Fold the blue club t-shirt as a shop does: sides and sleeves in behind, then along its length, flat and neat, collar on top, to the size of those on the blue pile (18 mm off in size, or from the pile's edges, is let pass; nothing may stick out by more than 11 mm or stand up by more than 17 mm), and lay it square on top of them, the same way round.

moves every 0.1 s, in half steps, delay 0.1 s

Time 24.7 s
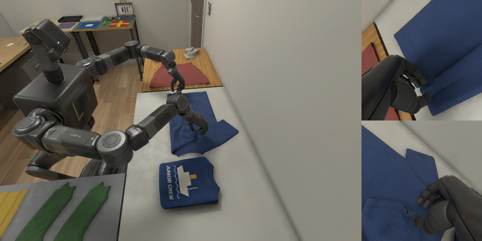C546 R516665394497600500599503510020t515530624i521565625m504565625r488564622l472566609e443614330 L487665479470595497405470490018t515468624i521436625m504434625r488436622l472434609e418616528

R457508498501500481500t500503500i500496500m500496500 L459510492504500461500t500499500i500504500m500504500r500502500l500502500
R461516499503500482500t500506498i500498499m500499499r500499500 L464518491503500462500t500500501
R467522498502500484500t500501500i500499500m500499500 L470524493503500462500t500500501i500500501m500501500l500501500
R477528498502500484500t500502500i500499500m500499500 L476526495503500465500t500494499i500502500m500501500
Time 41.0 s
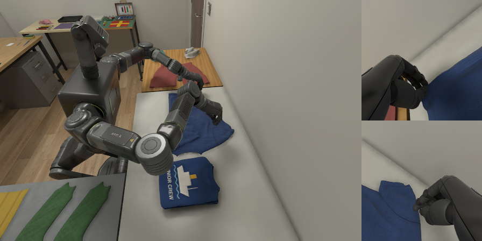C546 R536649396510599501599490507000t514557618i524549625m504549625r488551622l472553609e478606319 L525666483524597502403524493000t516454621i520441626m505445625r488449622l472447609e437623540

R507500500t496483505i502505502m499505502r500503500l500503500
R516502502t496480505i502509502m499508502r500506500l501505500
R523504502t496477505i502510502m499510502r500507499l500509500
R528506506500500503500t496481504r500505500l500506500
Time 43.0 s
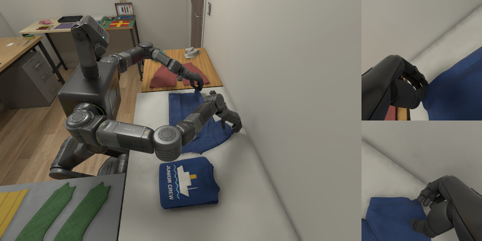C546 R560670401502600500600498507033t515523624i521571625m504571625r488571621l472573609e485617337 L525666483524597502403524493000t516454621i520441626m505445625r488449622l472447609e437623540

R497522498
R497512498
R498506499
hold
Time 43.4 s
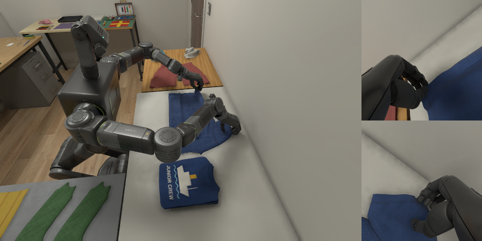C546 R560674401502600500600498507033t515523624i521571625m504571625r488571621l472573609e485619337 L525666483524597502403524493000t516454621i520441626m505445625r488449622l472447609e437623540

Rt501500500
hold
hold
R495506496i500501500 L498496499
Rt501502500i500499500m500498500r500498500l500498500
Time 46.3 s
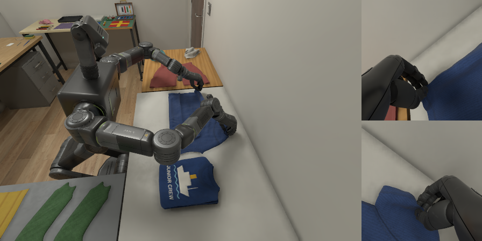C546 R557675401503600500600497507000t516542622i521557625m504557624r488554622l472556609e485619335 L525666483524597502403524493000t516454621i520441626m505445625r488449622l472447609e437623540

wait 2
Rt501507498i500493498l500499500
R495500496 Lt502483492i500517494m500507497
R495492496r500499500 Lt501486494i500515495m500506498
R494484495t500508497i500492498m500498500 Lt501488495i500514495m500505498
R494476495l500499500 L498498499500500497500t500489496i499513495r500501500
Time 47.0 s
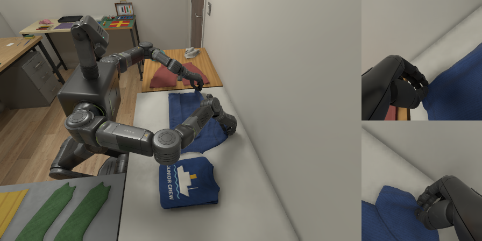C546 R557674401502600500600498507000t516542622i521557625m504556624r488553622l472555609e485619335 L525666483523597502403524493000t517454621i521441626m504445625r488449622l472447609e437623540

R492470497r500499500 Lt500490496i499512496l500501500
R491468498501500498500i499492497m500498499 Lt500491497
R490466497t500509497r500499500l500499500 Lt500492497m500504498
R486466495 Li500511496
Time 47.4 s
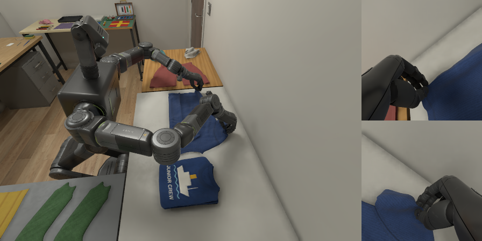C546 R556669401503600500600497507000t516542623i521557625m504555624r488552622l472554609e484616334 L525666483525597502403525493000t517454622i521441626m504445625r488450622l472448609e437623541

R485462494
R481464496501500498500i499491497 L497496498
R476462495500500497500 Lt500493497
R472460494500500497500
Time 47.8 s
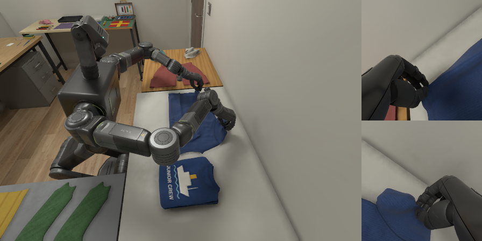C546 R553662400504600501600496507000t516543623i521557626m504555624r488551622l472553609e483613331 L525666483525597502403525493000t517454622i521441626m504445625r488450622l472448609e437623541

R466460492500500497500
R462464494501500496500
R458468493 L496498499501500498500
R454474491501500496500
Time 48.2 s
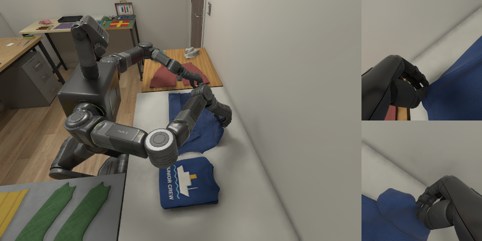C546 R547655399506600500600494507000t516542623i521557626m504555624r488551622l472553609e482609327 L525666483525597502403525493000t517455622i521441626m504445625r488450622l472448609e437623541

R452480491501500496500 L494498498501500496500
R447482491501500496500 L493496500
R443484493500500493500 L491496498499500494500
R442486492500500493500 L490496500500500493500
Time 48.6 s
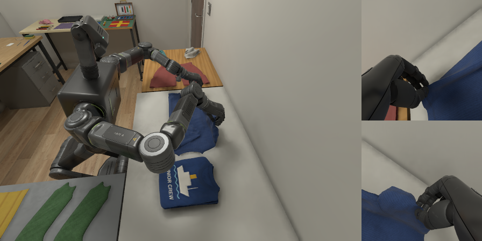C546 R537652398510600501599490507000t516542623i521557626m504555624r488551622l472553609e479607322 L524666483527596502404527493000t517455622i521441626m504445625r488450622l472448609e436624541

R443492493500500493500 L488498499502500491500
R443498493500500493500 L487498498502500491500
R446506492500500493500 L484500498501500488500
R446512492500500493500r500499500 L481502499501500486500
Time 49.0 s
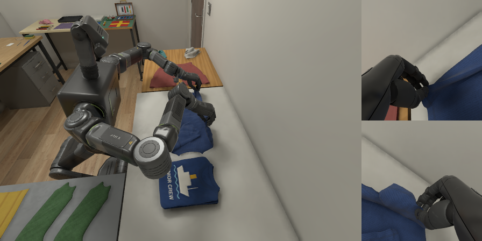C546 R527650397515599501599484507000t516543623i521557626m504555624r488551622l472553609e477607317 L522665483532595502406532494000t517455622i521441626m504445625r488450622l472448609e434624542

R449518492500500493500 L480502497502500484500
R452522494500500493500 L478502496502500484500
R456526495501500496500 L480502497501500486500
R461526496501500496500 L482504497500500487500
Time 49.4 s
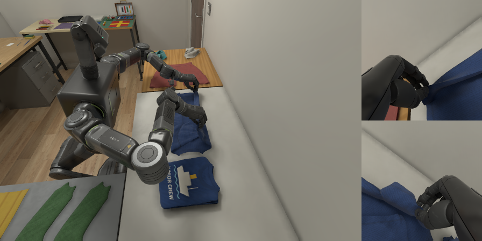C546 R517654396520598502598479507000t516543623i521557626m504555624r488550622l472553609e475609314 L519666483542591503410542494000t517455622i521441626m504445625r488450622l472448609e430626544

R465526494500500493500 L487506498501500488500
R468528493500500493500 L487506498501500488500
R472528494500500493500 L487506498501500488500
R475526497 L487506498500500490500
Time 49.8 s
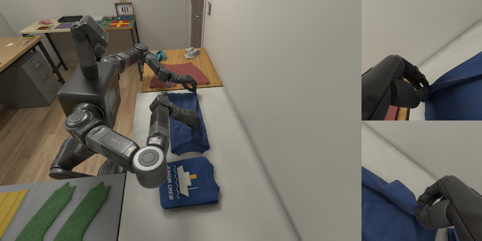C546 R511660395525597502597475506000t516543623i521557626m504555624r488550622l472553609e475612313 L517667483549587504413549494000t517455622i521441626m504445625r488450622l472448609e427628545

R478524496499500494500 L488508499500500493500
R480522497500500493500 L491506498500500493500
R482522497500500493500 L491506498502500494500
R486518499502500494500 L491504498502500494500
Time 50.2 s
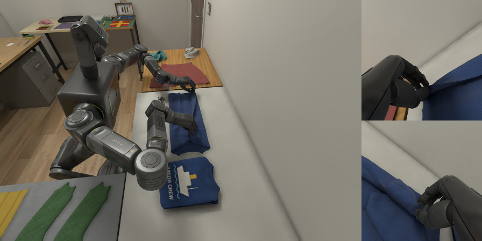C546 R507665395529596502596471506000t516543623i521557626m504555624r488550622l472553609e475616313 L515669482554584504416554494000t517455622i521441626m504445625r488450622l472448609e425630545

R488514499502500494500 L492504497501500496500
R488512499501500496500 L494502498
R491510498499500494500 L494502498500500497500
R494510498 L496502499
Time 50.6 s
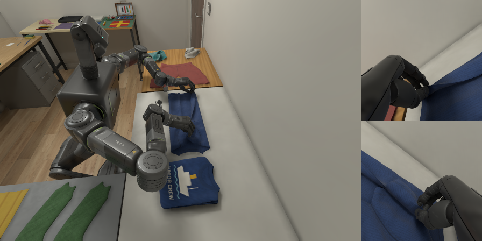C546 R505668395532595503594468506000t516543623i521557626m504555624r488550622l472553609e475619314 L514670482556583504417556494000t517455622i521441626m504445625r488450622l472448609e424631545

R497506498500500497500 L496502499
R497502498 L498498499501500498500
L498498499
hold
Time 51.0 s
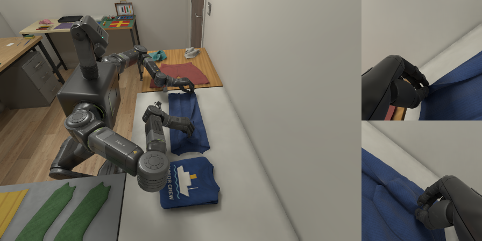C546 R505669394534594502594466506000t516543623i521557626m504555624r488550622l472553609e475620314 L513671482557582504418557495000t517455622i521441626m504445625r488450622l472448609e424631545

hold
hold
hold
R500498500
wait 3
R498496499500500503500t501508497i500492497m500498500r500501500 L498496499498500506500t499494498i499510497l500499500
R498496499501500506500t500502499i500495498m500501500r500504500l500503500 L500494497499500512500t499500500i499506498m500501499r500496500l500496500
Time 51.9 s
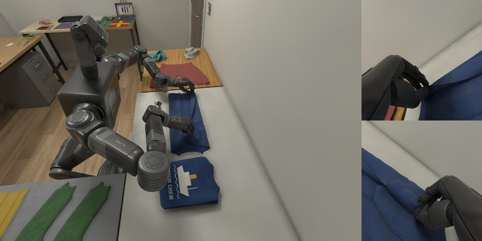C546 R505669395534594502594466506000t516543623i521557626m504555624r488550622l472553609e475620314 L513671482557582504418557495000t517455622i521441626m504445625r488450622l472448609e424631545

R500494500500500507500t500495501i500499499m500503501r500507500l500505500e501484498 L501492498498500516500t498507502i499502499m500498500r500493500l501494500
R500494500500500510500t499492502i500502500m500504501r500508500l499508500 L500494497500500517500t498509502i500500499m500496500r500492500l501493500
R499494502499500512500t499491502i500504500m500504501r500506500l500506500 L500496497499500519500t499511502i500497500m500495501r500493500l500493500
R499494502499500512500t500494501m500503500r500504500l501505500 L500496497499500519500t500506501i500498500m500497500r500497500l500496500
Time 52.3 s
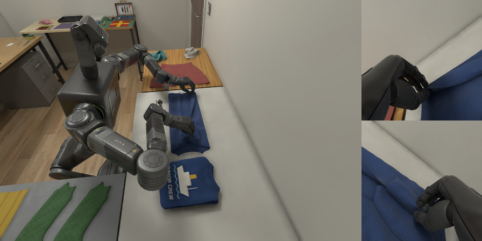C546 R505669395528596502596472506006t515537624i521558625m504558625r488558622l472560609e475618314 L513670482548588503412548494005t515462624i521442625m504442625r488442622l473441609e425630545

R500494503499500512500t500496500i500503500m500504500r500504500l501504500 L500496497499500519500t500505500i500496500m500496500r500496500l500496500
R502496501499500512500t500499500m500502500r500502500l500502500 L501494496500500520500t500501500i500498500m500498500r500498500e517484497
R503496502499500512500t500497500i500503500m500504500r500503500l500504500 L501494496499500522500t500503500i500496500m500496500r500496500l500496500
R503496502500500513500t500498500m500502500l500502500 L501494496499500522500m500498500
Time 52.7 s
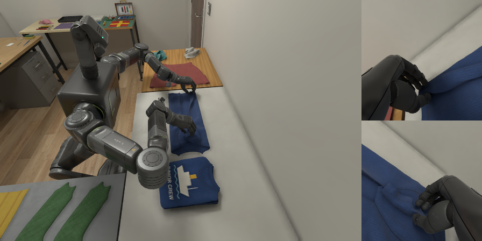C546 R505668395520598501598480506015t515532625i521562625m504562625r488562622l472564609e476616314 L513670482536593503407536494014t515468624i521439625m504438625r488438622l473436609e427627544

R505498504499500514500t500496500i500504500m500504500r500504500l500504500 L501496496498500523500t500504500i500496500m500496500r500496500l500496500
R505498504498500516500t500498500i500502500m500502500r500502500l500502500 L502496497499500524500t500502500i500498500m500498500r500498500l500498500
R508500506498500516500t500496500i500504500m500504500r500504500l500504500 L504498495498500526500t500504500i500496500m500496500r500497500l500497500
R508500506500500517500t500498500i500502500m500502500r500502500l500502500 L504500495498500526500t500502500i500498500m500498500
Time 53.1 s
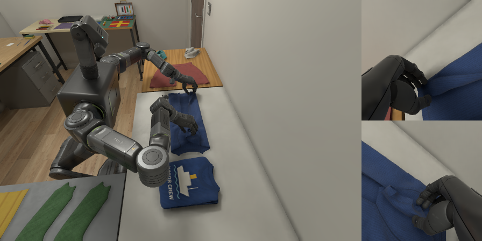C546 R506668396510599500599490507022t515528625i521565625m504566625r488566622l472568610e476615315 L513670481520598502402520493022t515471624i521435625m504434625r488434622l473432609e431625543

R508500506500500517500t500496500i500504500m500503500r500504500l500504500 L502500494498500526500t500504500i500496500m500497500r500496500l500496500
R508500506501500516500t500498500i500502500r500502500l500502500 L501500496499500524500i500498500r500498500l500498500
R504500505499500514500t500496500i500504500m500504500r500504500l500504500 L501498496499500522500t500504500i500496500m500496500r500496500l500496500
R499500504500500513500t500498500i500502500m500502500r500502500l500502500 L498500496499500519500t500502500i500498500m500498500r500498500l500498500e520488490
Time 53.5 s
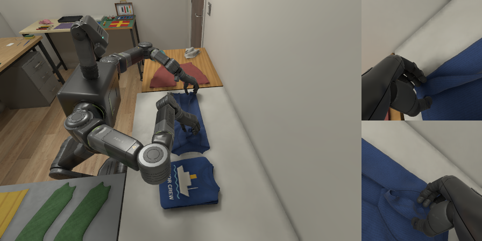C546 R507669398499600500600501507029t514525625i521569625m504569625r488570622l472572610e477614317 L513671480503600500400503493029t515475624i521431625m504431625r488430622l473429609e436623541

R493500502499500512500t501495500i500504500m500504500r500504500l500504500 L495500494500500517500t500505500i500496500m500496500r500495500l500495500
R486502502499500512500t501498500i500502500m500502500r500502500l500502500 L489500494499500514500t500502500i500498500m500498500r500498500l500498500
R480502500498500509500t500495500i500504500m500505500r500504500l500504500 L485498494499500512500t500505500i500496500m500495500r500496500l500496500
R476500499500500507500t500498500i500502500m500502500r500502500l500502500 L484498495498500509500t500502500i500498500m500498500r500499500l500498500
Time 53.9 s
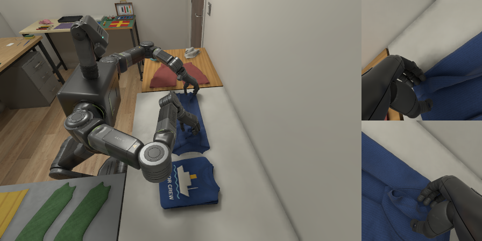C546 R506670399491600499599510506037t515521625i521573625m504573625r488574622l472576610e478614318 L512671479492600499401492493037t515479624i521427625m504427625r488426622l472424609e440622539

R474500498t500496500i500503500m500503500r500503500l500503500 L481498496500500507500t500504500i500497500m500497500r500497500l500497500
R474500495500500503500t500498500 L481498496
R471500496t500498500i500502500m500502500r500502500l500502500 L480498497i500498500m500498500r500498500l500498500
R469498495t500498500i500502500m500502500r500502500l500502500 L478498496t501502500i500498500m500498500r500498500l500498500
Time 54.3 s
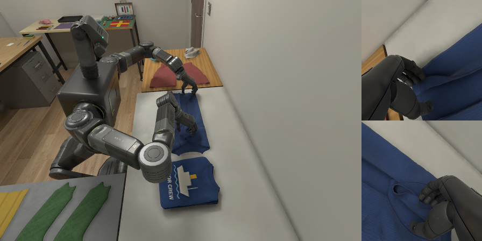C546 R501670398488599499599512507044t515517625i521576625m504577625r488577622l472579610e477614318 L508671479488599499401488493044t514483624i521424625m504423625r488423622l472421609e440621539

R466498495499500502500m500501500 L475498497
R464498495m500501500 L474498498500500503500
R464500495 L474498498
R462500494t500499500i500501500r500501500l500501500 L474498498t500501500i500499500r500499500l500499500
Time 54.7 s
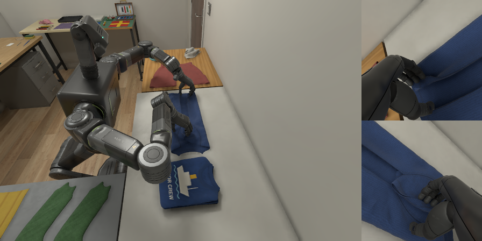C546 R494670398487599499599513506047t515516625i521578625m504578625r488578622l472580610e477614317 L504671479487599499401487493047t515484624i521422625m504422625r488422622l472420609e437621540

R460500493502500501500 L472498497
R459498495m500501500 L472498497m500499500
R462498494 L472496497
R464498495499500502500 L474496495
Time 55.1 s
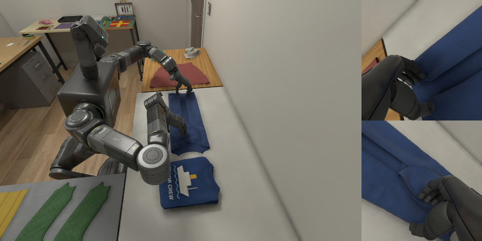C546 R487670397487599500599513506049t515515625i521579625m504579625r487579622l472581610e477614316 L499671478487599499401487493049t515485624i521421625m504421626r488421622l472419609e435621542

R466498495 L475498497
R469498495 L475498497
R472498494 L477498498
R475498497 L478498496
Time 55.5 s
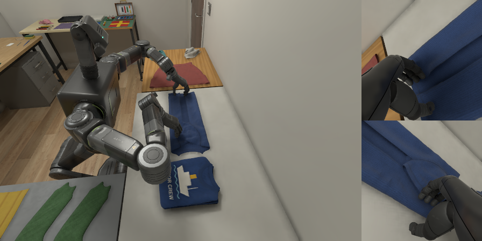C546 R481670396486599499599514506049t515515625i521579625m504579625r487579622l472581610e477614317 L494671478487599499401487493049t515485624i521421625m504421626r488421622l472419609e433621543

R480498497 L481498499
R481498499 L484498498
R484498498 L484496498
R487496498 L485494496
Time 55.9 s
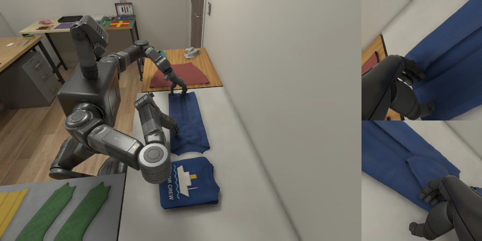C546 R477670396486599499599514506049t515515625i521579625m504579625r487579622l472581610e477615317 L491671478487599499401486493049t515485624i521421625m504421626r488421622l472419609e431621544

R491492498 L487490498
R491488498 L488488499
R491486498 L488486499
R491484498 L490484497
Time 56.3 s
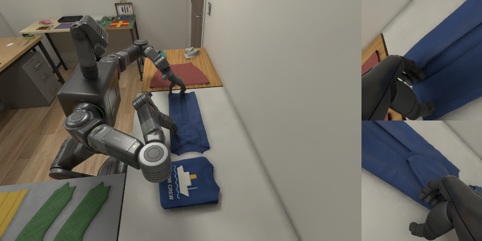C546 R475669396486599499599514506049t515515625i521579625m504579625r487579622l472581610e478614318 L489670478486599499401486493049t515485624i521421625m504421626r488421622l472419609e429621544

R494482498 L490480497
R494480498e500480497 L491480498
R494480498 L491480498
R496480499 L492480497
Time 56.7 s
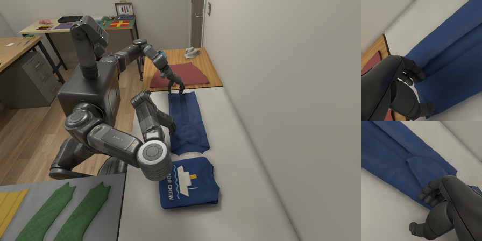C546 R474665396486599499599514506049t515515625i521579625m504579625r487579622l472581610e478612318 L487667478486599499401486493049t515485624i521421625m504421626r488421622l472419609e429620545

R497482498 L492482497
R498484499 L494482498e500488500
R498490499
R498494499
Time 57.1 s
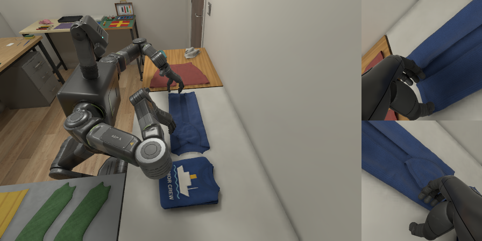C546 R474662396486599499599514507049t515515625i521579625m504579625r487579622l472581610e477609318 L486663477486599499401486493049t515485624i521421625m504421626r488421622l472419609e428618545

hold
L498498499
hold
R498496499 L498496499500502500500
R498494499500498500500 L498496499500508500500
R500492500i500499500m500499500 L497496500500512500500i500501500m500501500
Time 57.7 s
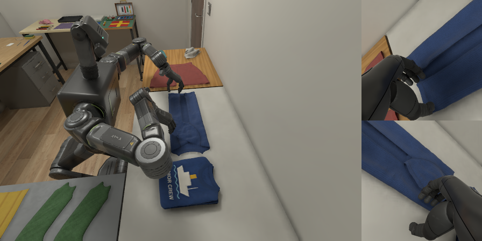C546 R474662396486599499599514507049t515515625i521579625m504579625r487579622l472581610e477609318 L486663477486599499401486494049t515485624i521421625m504421626r488421622l472419609e428618545

R500490500501496498500 L496494499498516499500
R500490500501496498500t500501500m500499500r500499500l500499500 L496494499498520499500t500499500r500501500l500501500
R500488500501494498500m500499500 L496494499500522497500m500501500
R500486500500494500500t500503500i500498500 L496494499500524497500t500497500i500501500l500501500
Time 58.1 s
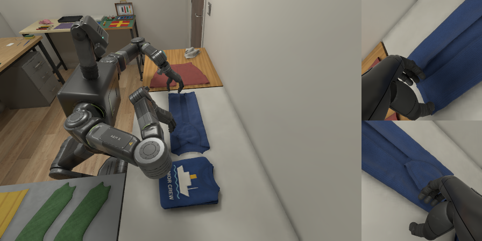C546 R474660396487599499599513510048t515515625i521578625m504578625r488579622l472581610e477608317 L485662478487599500401487508048t515485624i521422625m504422625r488421622l472419609e425618546

R503484500500494500500t500501500i500499500m500499500r500499500 L493492500497526498500t500499500r500501500
R502484501500494500500t500503500i500499500r500499500l500499500 L493492500497530498500t500498500i500501500m500501500r500501500l500501500
R502482501501494498500t500500499m500499500 L492494501497532498500t499500500
R502482501501492498500t500501500i500499500m500499500r500499500l501499500 L492494501498534496500t500498500i500501500r500501500l500501500
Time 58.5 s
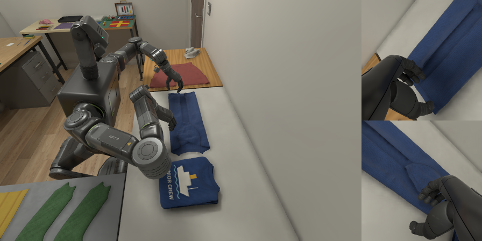C546 R475657396487599498598513514044t515518624i521577625m504577625r488578622l472580610e476606317 L484662478489599501404489527045t515483624i521423625m504423625r488422622l472420609e420617548

R504482501501492498500r500499500 L492494501498534496500t500499500m500501500
R505482504501492498500t500502500i500499500r500499500l500499500 L492494501498534496500t500498500i500501500r500501500l500501500
R505482504501492498500t500501500m500499500r500499500 L492496501497536498500t500499500i500501500m500501500r500501500
R506482505500492497500i500499500r500499500l500499500 L492496501497538498500t500498500i500501500r500501500l500501500
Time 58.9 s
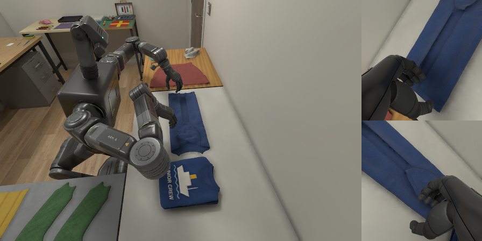C546 R476654397488599498598512519043t515519624i521576625m504576625r488577622l472579610e476605316 L483661478491600502412491546043t515482624i521424625m504424625r488423622l472421609e416617549

R506482505500492497500m500499500r500499500 L490498500498538499500t499500500i500501500m500501500r500501500
R508482506501492498500t500502500i500499500r500499500l500499500 L489500502500538497500t499500500i500501500m500501500r500501500l500501500
R508484506500490500500t500501500m500499500r500499500 L489502502498538496500t500501500
R508484506500490500500t500502500i500499500r500499500l500499500 L492502501498538496500t501500500i500501500m500501500r500501500l500501500
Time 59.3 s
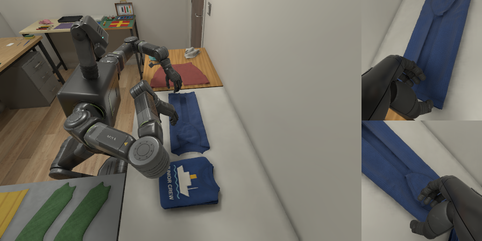C546 R478651398489599498596511524040t515520624i521575625m504575625r488576622l472578610e475604316 L482661479493600503426493567041t514481624i521425625m504425625r488424622l472422609e413618549

R510484507501492498500t500499500m500499500r500499500 L492502501497540498500
R510486507501492498500t500502500i500499500r500499500l500498500 L493502500497538498500t500497500i500501500r500501500l500502500
R510488507501492498500t499500500m500499500r500499500 L493504500497538498500t500493499i500503500m500502500
R510488507501492498500t500502500i500499500r500499500 L493504500498536496500t500499500i500501500m500501500r500501500
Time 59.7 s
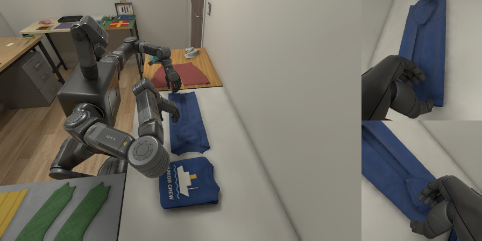C546 R480649400490599497595511530039t515520624i521574625m504574625r488575622l472576610e475603315 L481662479496600502446496584038t515480624i521426625m504426625r488425622l472424609e412618549

R510488507501492498500t500501500m500499500 L493504500500534497500m500501500
R510490507501492498500t500502500i500499500r500499500 L493504500500532497500t500502500i501500500r500501500e508496499
R510492507500494497500t501500500m500499500 L493504500498532499500i500501500r500501500
R508492506501494498500t500502500i500499500r500499500l500499500 L494502501497528498500t500497500m500501500r500502500l500501500
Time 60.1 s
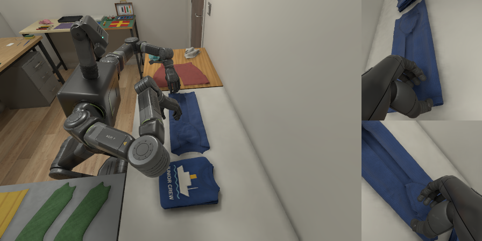C546 R483647402491600497593509535036t515522624i521573625m504573625r488573622l472576610e475603316 L480663480498600501469498595036t515479624i521427625m504427625r488426622l472424609e414618549

R505494506500494500500t500499500m500499500 L494504501498526499500t500493499i499503499m500502499
R506494505500494500500t500502500i500499500r500499500l500498500 L496502499500524497500t500499500i500501500m500501500l500502500
R506494505t499500500m500499500 L497502498500522497500t500502500
R505494504501496498500t500502500r500499500 L497500498498518499500t500503501m500501501r500501500
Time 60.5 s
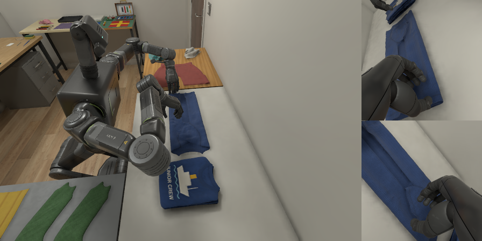C546 R484646403491600496592509539034t515523624i521572625m504572625r488573622l472574610e476603316 L479664480500600500484500599031t515475624i521429625m504428625r488428622l472426609e416619549

R503494502t500500499i500499500m500499500 L496500499498516499500m500501500
Rt501500500 L496500499500510500500
R501498498t500499500
hold
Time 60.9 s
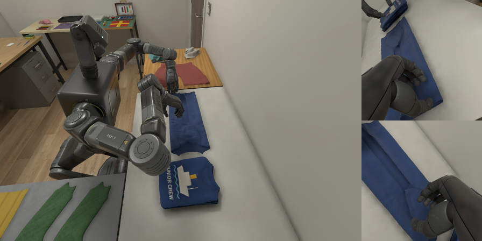C546 R485645404492600497591509540033t515523624i521571625m504571625r488572622l472574610e476602317 L479665480500600500493500600033t515478625i521429625m504429625r488429622l472426609e417619548

hold
R498498499
hold
R497498500
R493500502502498504500
R487504508504498511500e500498500
R480508513508500516500e500498500
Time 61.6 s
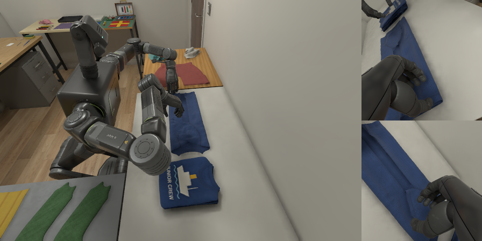C546 R484646405490599497591510541033t515523624i521571625m504571625r488572622l472574610e476603317 L479665480500600500493500600033t515478625i521429625m504429625r488429622l472426609e417619548

R474508518511500523500e502502504
R467508525514500528500e504508505
R459506532517502535500e505510506
R454504538519504539500e506510505
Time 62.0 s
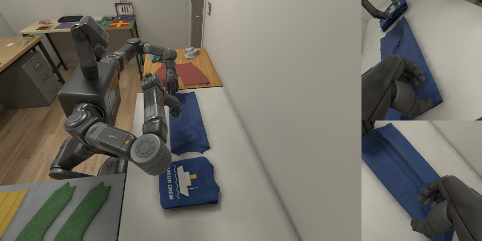C546 R479648409474597505588521542033t515523624i521571625m504571625r488572622l472574610e476603317 L479665480500600500493500600033t515478625i521429625m504429625r488429622l472426609e417620548

R449498542522504544500e505512506
R445492547526506552500e505516506
R446480552530510557500e505516506
R448470556531514563500e507518508
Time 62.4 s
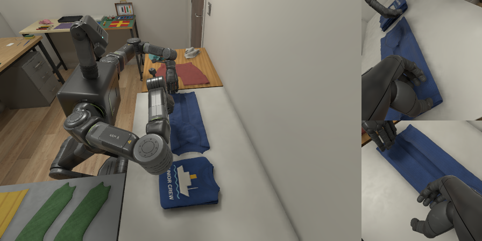C546 R468647419446582520580542544033t515523624i521571625m504571625r488572622l472574610e477605319 L479665480500600500493500600033t515478625i521429625m504429625r488429622l472426609e417619548

R452456561532518568500e507518510
R461444563534522572500e507522510
R475432564534528575500e506520512
R494420565533532579500e507522510
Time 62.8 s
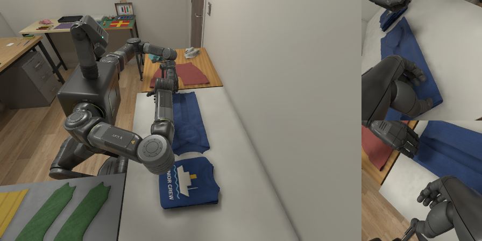C546 R458635434419537546558567546033t515523624i521571625m504571625r488572622l472574610e479610321 L479665480500600500493500600033t515478625i521429625m504429625r488429622l472426609e417620548

R516410566533538587500e507524510
R541408563532542591500e508526513
R570412557531546593500e506528512
R598418550529550596500e506528512
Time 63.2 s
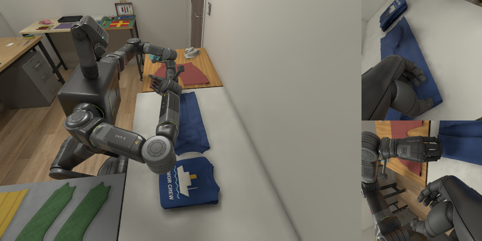C546 R463617446427485567530581550033t515523624i521571625m504571625r488572622l472574610e480613323 L479665480500600500493500600033t515478625i521429625m504429625r488429622l472426609e417620548

R622434540526554599500e506528512
R645454530523558604500e505528514
R659480518517560607500e505528514
R654504507512556611500e505522514
